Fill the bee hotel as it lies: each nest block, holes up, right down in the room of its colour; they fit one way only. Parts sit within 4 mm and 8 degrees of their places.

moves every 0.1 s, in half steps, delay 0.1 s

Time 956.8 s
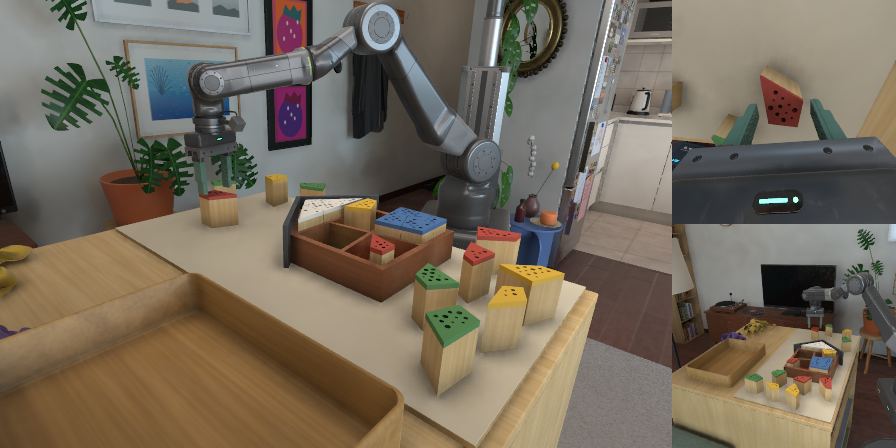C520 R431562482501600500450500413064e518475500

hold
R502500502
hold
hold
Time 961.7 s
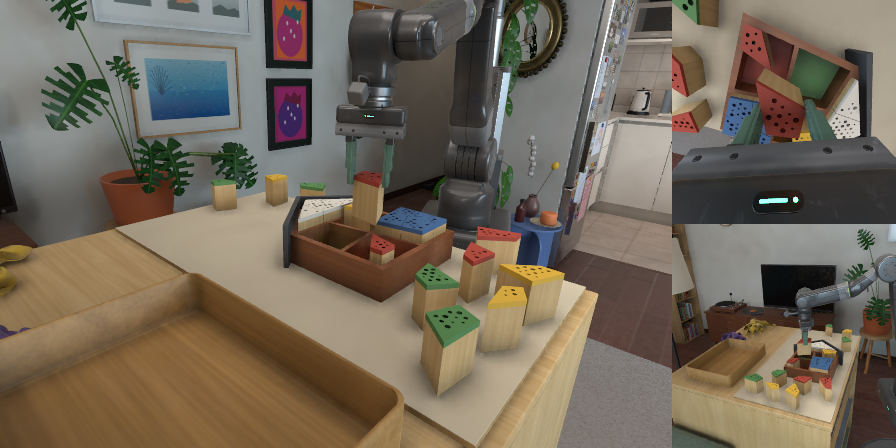C520 R514544427499600501404499529049e570450492

hold
hold
hold
hold
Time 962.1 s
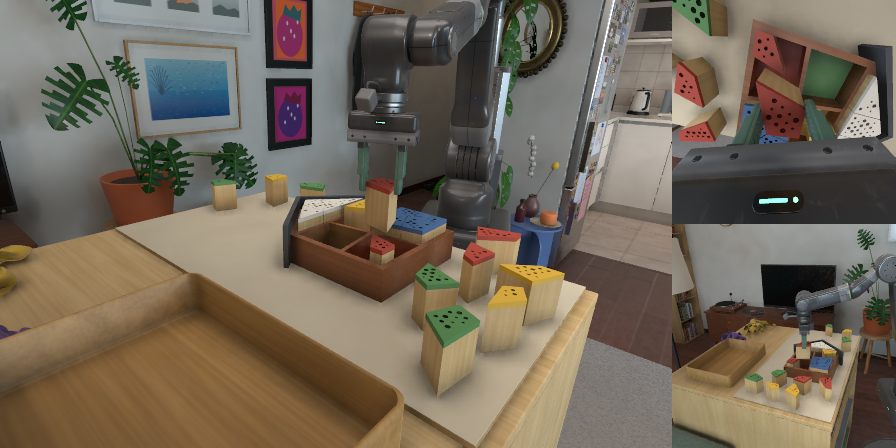C520 R518545425500600500406500535049e571450492

hold
R500498502
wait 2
R498506502
R499512504
R501518504
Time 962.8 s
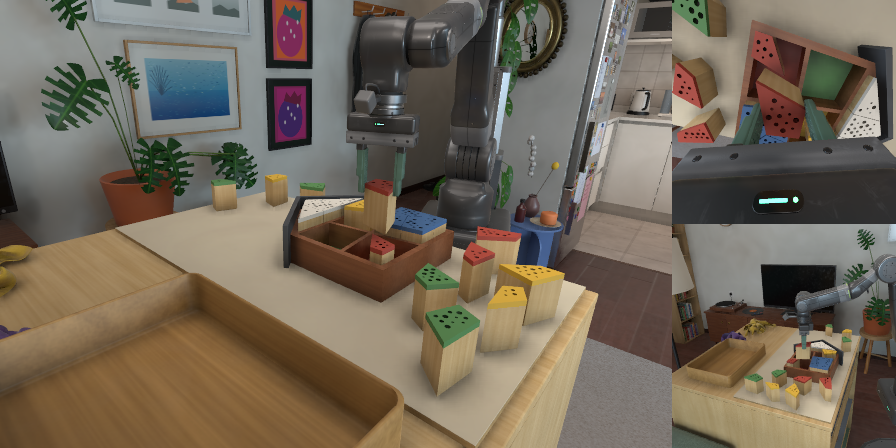C520 R517546425500600500406500535049e571450491

R502520502
R500524500
R498526500
R498526500
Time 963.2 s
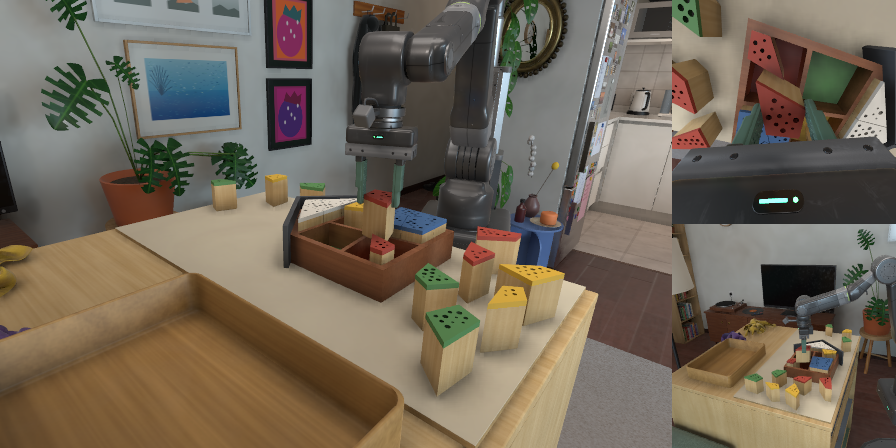C520 R517552425500600500406500535049e569452489

R500526502
R501532504
R501540504
R501540504
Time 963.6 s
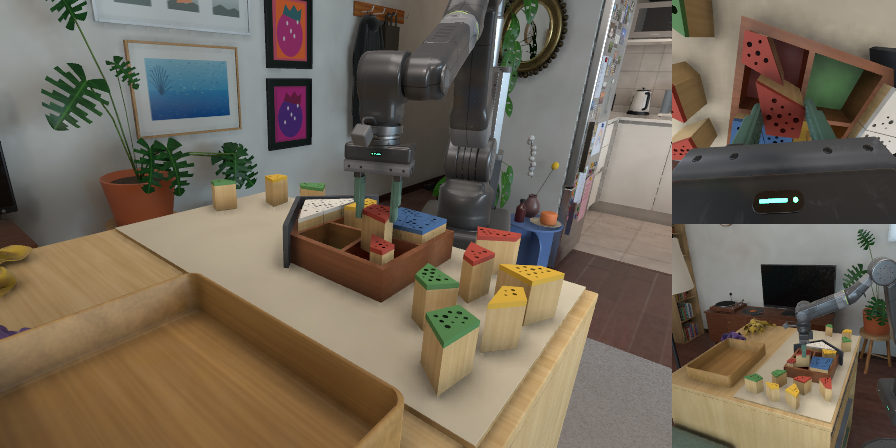C520 R517559425500600500406500535049e568453487

R501536506
R501526504
R501516504
hold
